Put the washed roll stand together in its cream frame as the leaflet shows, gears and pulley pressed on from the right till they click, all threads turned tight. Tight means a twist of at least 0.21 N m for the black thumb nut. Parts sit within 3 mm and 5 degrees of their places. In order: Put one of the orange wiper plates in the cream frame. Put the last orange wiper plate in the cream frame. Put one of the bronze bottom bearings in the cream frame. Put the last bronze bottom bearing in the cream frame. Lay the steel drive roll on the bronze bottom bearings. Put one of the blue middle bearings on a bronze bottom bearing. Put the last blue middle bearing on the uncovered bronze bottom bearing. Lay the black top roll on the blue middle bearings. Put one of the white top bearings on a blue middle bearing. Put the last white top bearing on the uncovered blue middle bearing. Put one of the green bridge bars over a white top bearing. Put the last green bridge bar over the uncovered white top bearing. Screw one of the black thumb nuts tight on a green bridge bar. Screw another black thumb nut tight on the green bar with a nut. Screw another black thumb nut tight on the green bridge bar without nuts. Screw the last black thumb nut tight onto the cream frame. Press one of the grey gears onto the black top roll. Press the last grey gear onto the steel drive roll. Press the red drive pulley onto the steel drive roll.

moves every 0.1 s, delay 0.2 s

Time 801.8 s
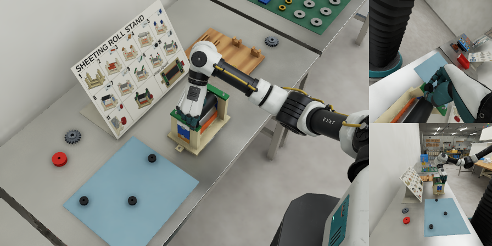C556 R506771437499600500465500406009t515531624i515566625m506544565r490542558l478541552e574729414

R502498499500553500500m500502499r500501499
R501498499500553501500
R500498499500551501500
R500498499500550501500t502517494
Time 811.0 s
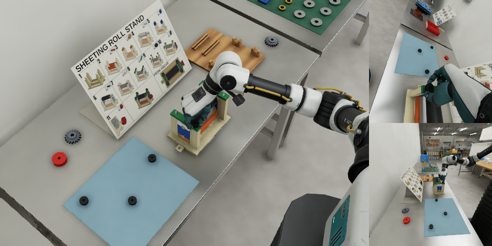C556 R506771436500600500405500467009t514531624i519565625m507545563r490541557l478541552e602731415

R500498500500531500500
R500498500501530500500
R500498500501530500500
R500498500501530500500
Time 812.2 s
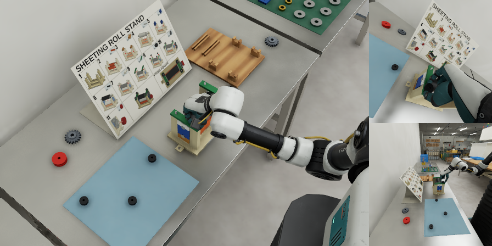C556 R505771436499600500440500580009t518531624i519565625m507545562r490543556l478542551e589751386

R501497500501530499500
R501497500500530500500
R501498500500530500500
R501498500501530500500
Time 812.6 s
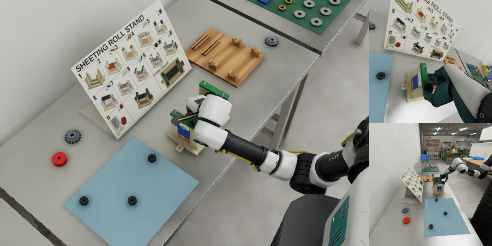C556 R505771437500600500478500597010t517530624i519564625m507545562r490543556l478542551e577751378

R502497500500530499500
R502497499500523499500t505525491i500478491
hold
hold
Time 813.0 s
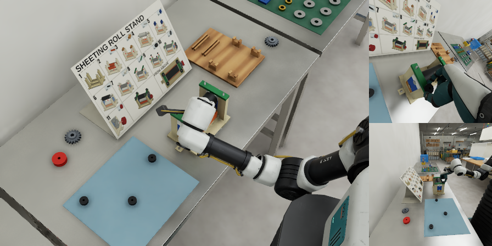C556 R505771437499600500518500598010t515529624i519564625m507545562r490543556l478542551e567749376

hold
R502498498500500500500t506525491i504479492
hold
R501497498
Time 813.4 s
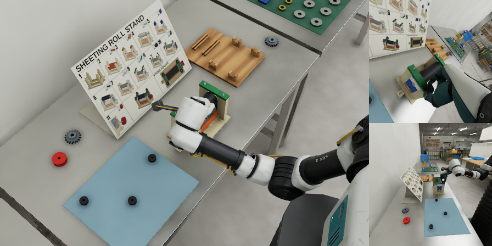C556 R505771437500600500524500597010t517529624i515564625m507545562r490543556l478542551e566749376

hold
Rt503524491i501478491
R500498499500500500500
hold
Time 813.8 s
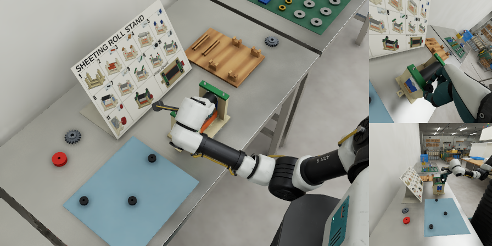C556 R505771437500600500524500597009t518530624i518564625m507545562r490543556l478542551e566749375

hold
R502498498
Rt504523492i503480492
Rt502511497i502490497
Rt500499500i501500500
Rt500498500i500502500
Rt500496500i499504500
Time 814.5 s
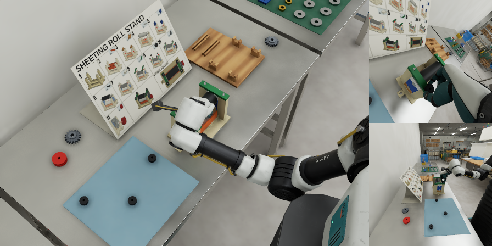C556 R505771437500600500524500597011t517529624i516565625m507545562r490543556l478542551e566749375

Rt500496500
Ri500502500
Rm500499504r500499502l500499502
Rt499498500i500501500m500498507r500500504l500499503
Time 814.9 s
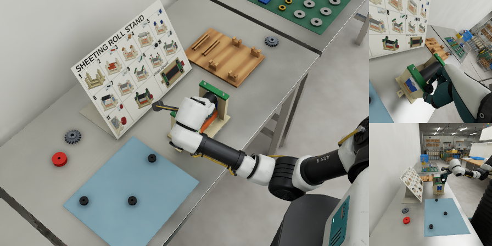C556 R505771437500600500524500597017t517525624i515569625m507545562r490543556l478542551e566749376

R501498499500488500500i500501500m499499509r500499504l501497504
R503498499500469500500r500497504l501499505
R504498499500455500500i500501500m500500502r500497504
R503498499500451500500t499500500m500500502r500499505l500500503
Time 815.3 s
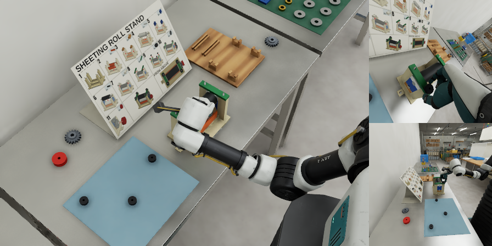C556 R505772437500600500505500600019t516523624i515570625m506543571r490541561l479539556e571750376

R501498499500450501500m500500502
R500498498500450501500l500500501
R500498498500450501500l500500501
R500498498500450500500m500501501
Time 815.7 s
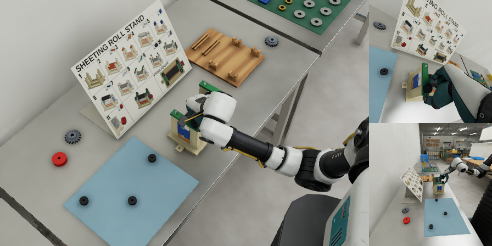C556 R506771437500600500441500580019t515523624i515571625m506543573r490540566l479539559e590750387

R500498499500449500500
R500498499499449501500
R500498499499451501500
R499498499499451501500
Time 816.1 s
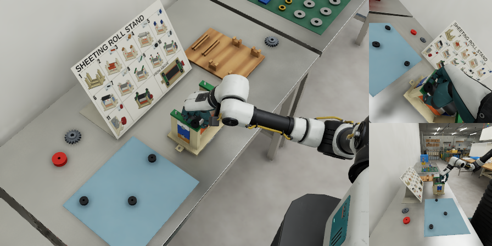C556 R506771437501600501403500523020t515523624i515571625m506544574r490540566l478539560e604739406

R499497499499462501500
R499497499499480501500
hold
R500498499500499500500
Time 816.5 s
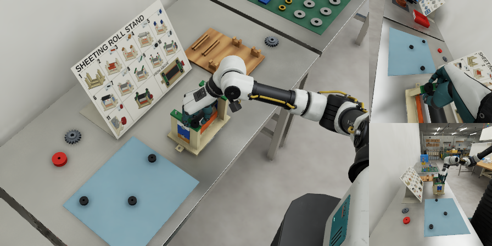C556 R506771437499600500404500473020t515523624i515571625m506544574r490540566l478539560e602731416

R500498499
hold
hold
hold
R499499499
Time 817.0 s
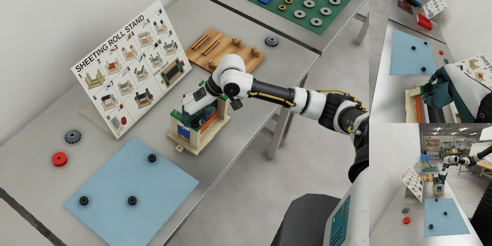C556 R506771437499600500404500472020t515523624i515571625m506544574r490540566l478539560e602731416

hold
R499499499
R500499499
hold
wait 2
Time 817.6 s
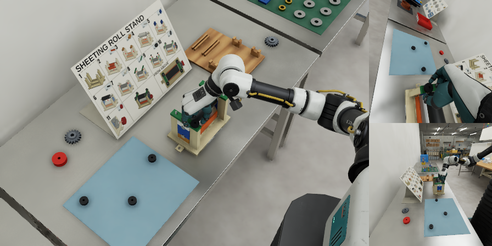C556 R506771437499600500404500472020t515523624i515571625m506544574r490540566l478539560e602731415

R500498498t500504500i500496500
hold
Ri500496500
R500499499t500503500i500496500
Ri500495500
Rt500503501i500501500
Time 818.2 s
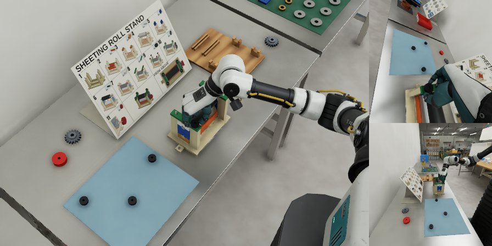C556 R506771437499600500404499472012t515528624i515567626m506544574r490540566l478539560e602731415

Rt500503501
Rt500502500i500494499
Rt501512496i502484496m500500498r500500498l501500498
Rt502521492i504476492m500500497r500500497
R500499499500501500500t502523491i504474490m500500497l501500497
R500498498500506500500t502523491i503474490m500500497r500500497
R500498498500512500500m500500497r500500497l500500497
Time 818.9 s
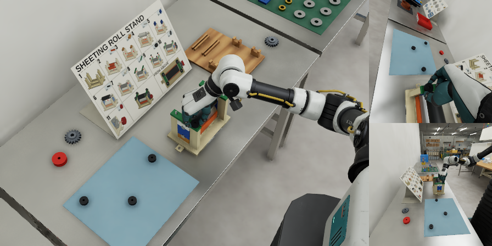C556 R506772437499600500404499472009t516530624i516565625m506544572r490540563l479539557e602731415

R500498498500520500500m500500497r500500497
R500498499500526500500m500500497r500500497l500501498
R500498499500529500500t506524492m500500497r500500497l500501498
R500498500501531500500
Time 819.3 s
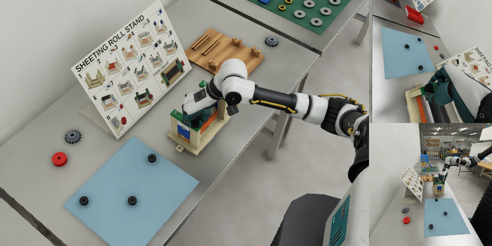C556 R505772436499600500400499497009t511530623i515564625m506544568r491540560l479540554e604734412

R500498500501531500500t510524491m500500497r500501498l500501498
R501498501500529499500
R501498501500523499500t512524492i504476491m500501498
R501498501501516499500t513524492m500501498r499501499l500501499
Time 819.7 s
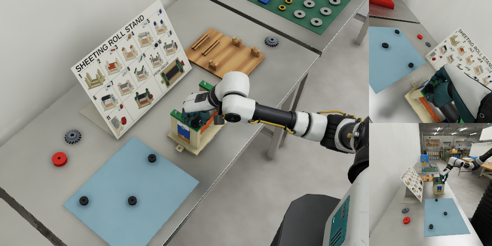C556 R505772436499600499407499537009t508530623i515564625m507544564r491541557l478541552e602742403

R501498499500499500500
Rt515525491i504477491r499501499
hold
hold
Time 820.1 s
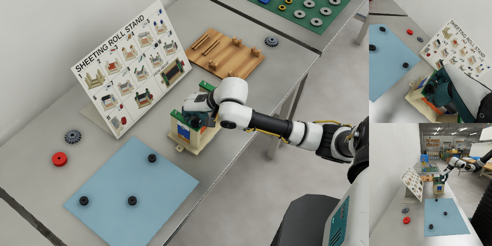C556 R505771436499600499410499543010t509529624i515564625m507545562r490542556l478542551e601743401

hold
R500498498500500500500
hold
Rt515525491i504478492r500501500
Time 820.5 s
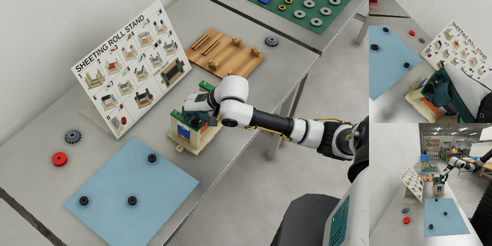C556 R505772436499600499409499542010t510529624i515563625m507545562r490542556l478542551e601743401

hold
R500498499500500500500
hold
Rt515525491i502477491
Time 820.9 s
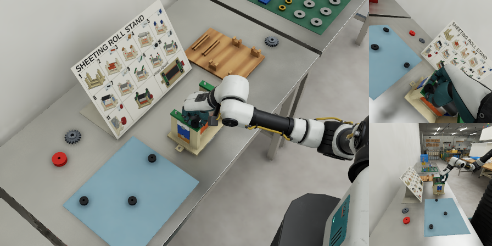C556 R505771437499600499409499542010t511529624i517564625m507545562r490543556l478542551e601743401

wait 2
Rt509515496i501487496
Rt501501500i501499500
Rt500498500i500502500
Rt501496500i500504500
Rt503494500i500506500m500499502r500499502l500499501
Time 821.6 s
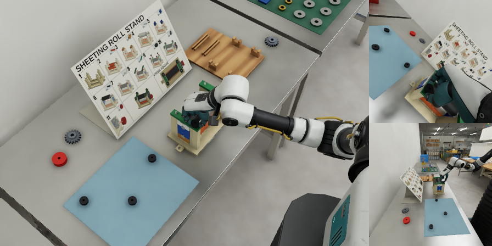C556 R505771436499600499409499541012t510528624i517565625m507545562r490543556l478542551e601743401

Rt504494500i499507500m500499507l501498503
R500499499t503497500i499503500m500498507r500498506l501498506
Rt502500500m500499507r500499504l500500504
R500496498i499499500m500500505l500499503
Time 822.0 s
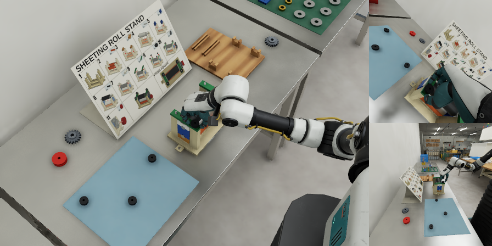C556 R505771436499600499409499542021t513521624i516572625m507544567r490541558l478540553e601743401

R500490498m500501504r500500502l500500502
R500485499
R500483499r500500502l500500502
R500486499r500500502
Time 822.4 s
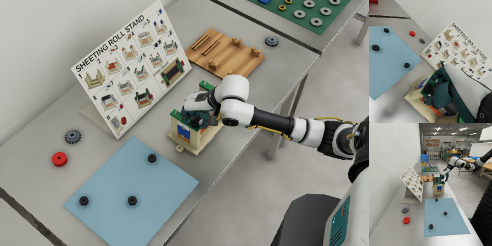C556 R505769436499600499409499542020t514522624i515571625m507543573r490540563l478540557e601742403

R499492499500501499500r500500502l501500501
Rr500500502l501500501
R499498499500500500500
hold
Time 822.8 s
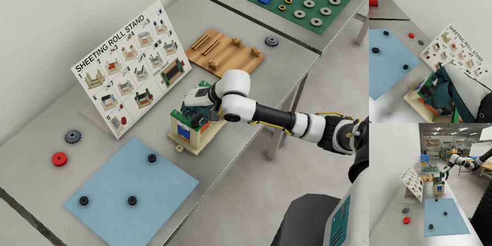C556 R505765436499600499410500543020t514522624i515571625m507544574r490540565l479540559e601741404

hold
hold
R493499492500496500500t501497500i500503500
R485499484500491500500
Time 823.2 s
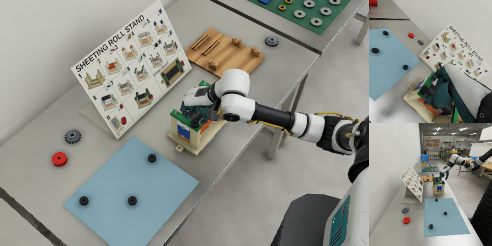C556 R505765436499600499409500542020t514522624i515571625m507544574r490540566l479539560e601741404

R477499477501486500500
R473499473501483500500
R471501471500481500500
R471503471500481500500
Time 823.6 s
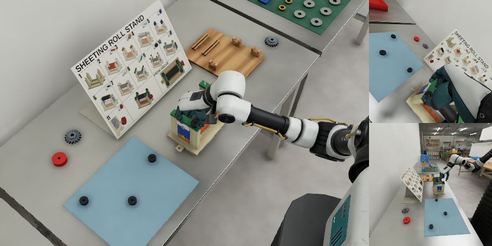C556 R499765430499600500404499529025t515519624i515574625m507544574r490540566l479539560e591746397

R472506472500481500500
R472508472500481500500
R473511472500481500500
R472513472501480500500
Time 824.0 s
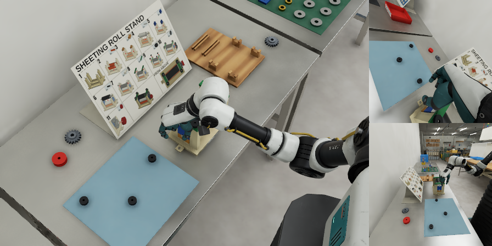C556 R487768418500600499400500503025t515519624i515574625m507544574r490540566l479539560e577748388

R473514472501480500500
R473513472500481500500
R474513472500481500500
R473513472500481500500
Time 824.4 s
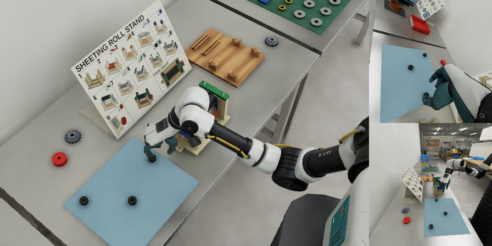C556 R476774407500600500403500475025t515519624i515574625m507544574r490540566l479539560e565747379

R473514472500481501500
R473513473500481501500
R475514473501482500500
R477514475501483500500
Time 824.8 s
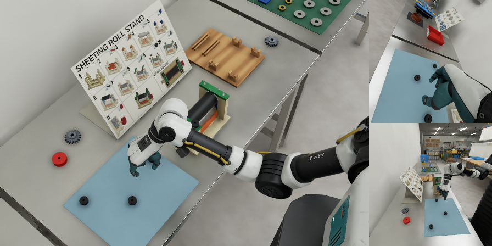C556 R466780396500600500413500451025t515519624i515574625m507544574r490540566l479539560e552742374

R484517481500488500500
R491518489500493501500
R497512495
hold
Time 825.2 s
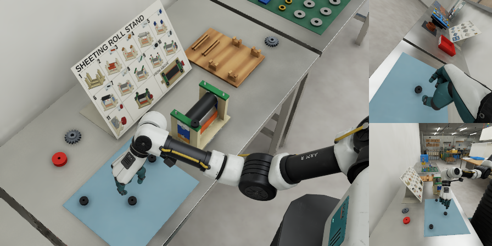C556 R457787388501600500425501434025t515519624i515574625m507544574r490540566l479539560e544737371

R501498499500500500500
R501498499
hold
hold
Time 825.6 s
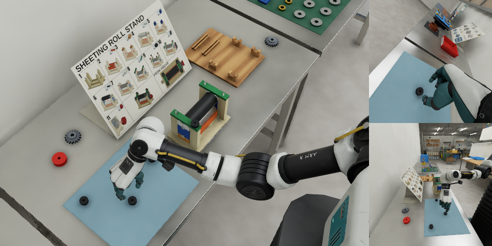C556 R457789387501600500426500433025t515519624i515574625m507544574r490540566l479539560e543737371

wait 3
R501498499
hold
hold
R501498499
hold
hold
R500509499
R499521498500500501500
R500528498
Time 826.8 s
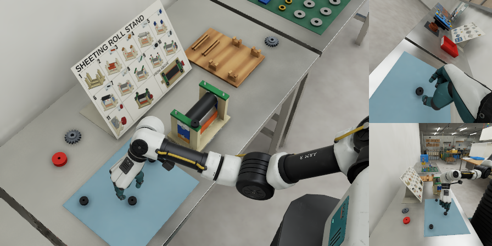C556 R457789387501600500426500433025t515519624i515574625m507544574r490540566l479539560e543736371

R500527499
R501523499
R501516499
R501507499
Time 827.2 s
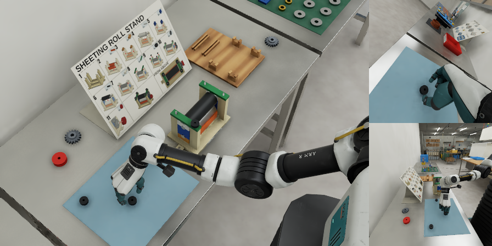C556 R457801387500600500426500433025t515519624i515574625m507544574r490540566l479539560e542735372

R500501499
hold
Rt500505500i500495500
hold
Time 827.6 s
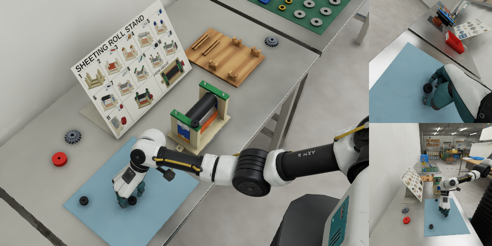C556 R456804387500600500426500433025t515519624i515574625m507544574r490540566l479539560e541734372

Ri500495500
Rt500504500i500495500
Ri500495500
Rt500503500i500494500
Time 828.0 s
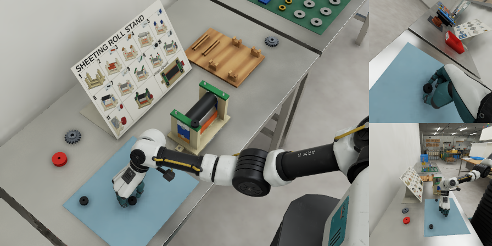C556 R456804387500600500426500433017t515524624i515568626m507544574r490540566l479539560e541734372

Rt499503500i500494500
Rt499500500i500498499
Rt500505499i501494498m500500499r500500499l500500499
Rt501509498i502491497m500500497r500500497l500500497
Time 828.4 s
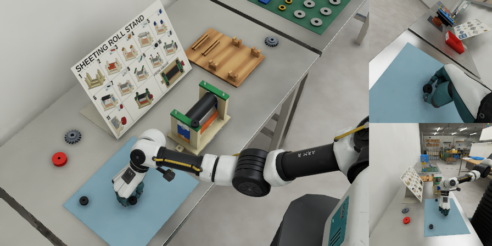C556 R456804387500600500426500433014t515526624i515565626m507544574r490540566l479539560e541734372

Rt501512497i501490497
Ri501490497m500500497r500500497l501500497
Ri501489497m500500497r500500497l501501498
Rm500500497l501501498
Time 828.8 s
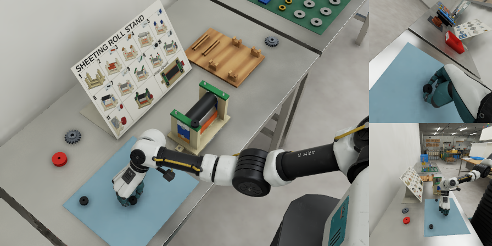C556 R456804387500600500426500433012t515527624i515564625m507544571r490540563l479539557e541734372

Rm500500497r500500497l500500498
hold
R502493501m500500497r500501497l500500498
R505483505
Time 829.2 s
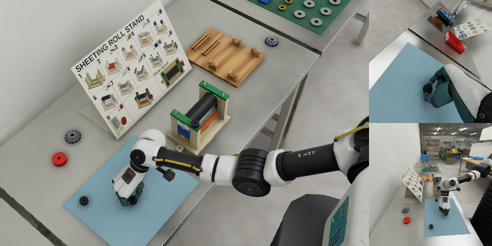C556 R456804387500600500426500433012t515527624i515564625m507544567r490540560l479540554e541734372

R510475515m500500497r500501498l500501498
R517472527500499500500
R522472536500498500500
R524471541500498500500m500501499r500501499l500501499
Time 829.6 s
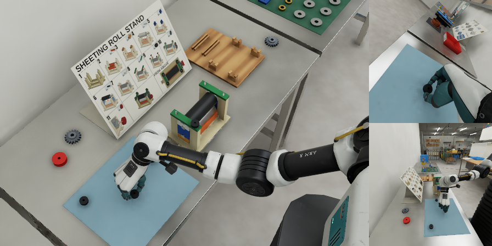C556 R460796393500600500426500432012t515527624i515564625m507544564r490541557l478541552e545737375

R525471542
R526471542500499499500
R525471541500498499500
R525471541
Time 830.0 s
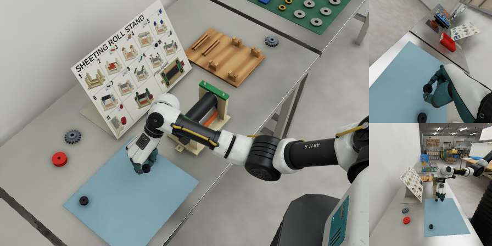C556 R469785411500600500428500431012t515527624i515564625m507545563r490542556l478542551e552737388

R525471541500498500500
R526470542
R525470542
R525471542500499499500
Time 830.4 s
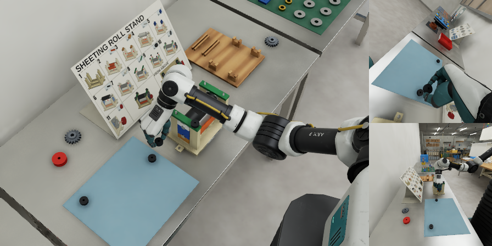C556 R479774428500600501429500429012t515527624i515564625m507545563r490542556l478542551e558732401

R524474538500498499500
R520478532
R515489523
R510502514
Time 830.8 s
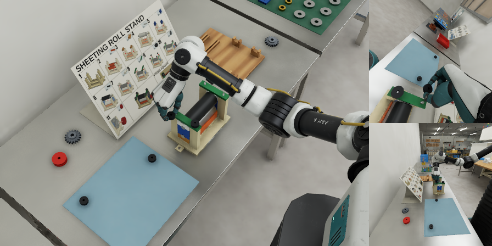C556 R488764444500600501431501428012t515527624i515564625m507545563r490542556l478542551e562724413

R505509506
R502505501
hold
hold
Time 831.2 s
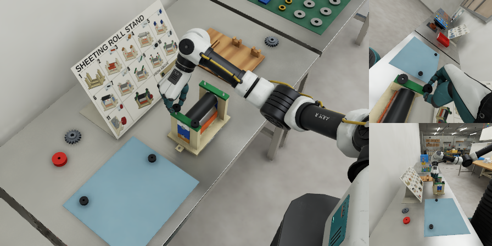C556 R490766448501600500431501428012t515527624i515564625m507545563r490542556l478542551e562723414

hold
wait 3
R501500499
R500503498
R500503498
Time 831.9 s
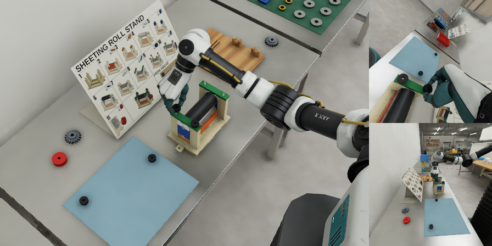C556 R490766448501600500431501428012t515527624i515564625m507545563r490542556l478542551e562723414

R499502498
hold
R501499498
hold
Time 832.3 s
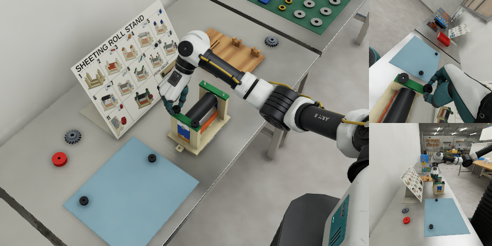C556 R490768448501600500431501428012t515527624i515564625m507545563r490542556l478542551e562723414

R503499498
R502499499
hold
R501499500
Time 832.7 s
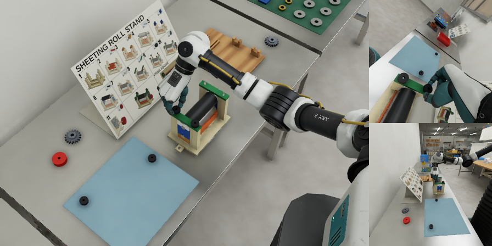C556 R490769448501600500431501428012t515527624i515564625m507545563r490542556l478542551e562723414

R500499500
R501500499
R501500498
hold
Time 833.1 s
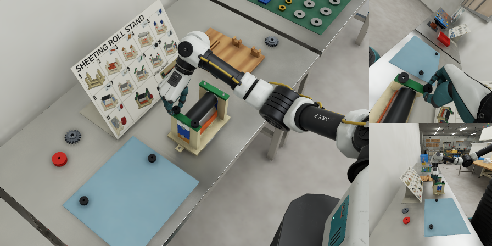C556 R490769449501600500431501428012t515527624i515564625m507545563r490542556l478542551e562723414

hold
hold
hold
R502499498t502517496i503483495r499501500
R502500498t503521493i504479492
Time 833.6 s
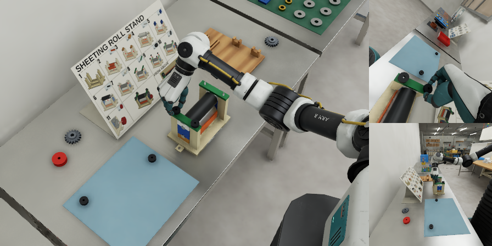C556 R490769448501600500431501428012t515527624i515564625m507545563r490542556l478542551e562723413

Ri504478492
R502500499500501500500t502522493i503476491
R502500498500507500500t502521493i503476491
R502499499500514500500r500500499
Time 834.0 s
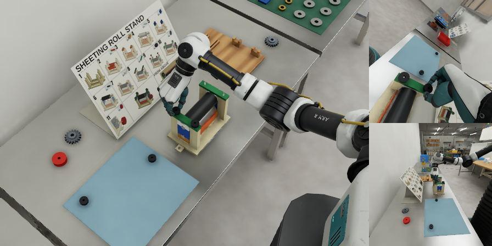C556 R490770448500600500430501428011t516529624i515564625m507545563r490543556l478542551e562724413

R502499499500521500500
R502499499500525500500
R502499499500527500500
R501498499500528500500
